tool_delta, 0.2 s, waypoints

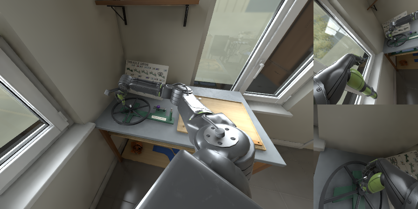R -244 479 556, 1 100 1, -69 0 73, 25, tips 15 28 124, 24 68 126, 7 69 125, -10 41 65, -22 39 59. L -319 118 -161, -10 97 24, 35 26 -90, 96, tips 15 12 123, 21 -106 124, 4 -106 125, -13 -107 122, -28 -104 102. Base. Head -48 42. Camera 617, 0 67 74, 100 0 0

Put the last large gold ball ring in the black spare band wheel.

R499500497500500500497t500500500i500498500m500497500r500499501l500500500 L500500500500500500500 B500500500
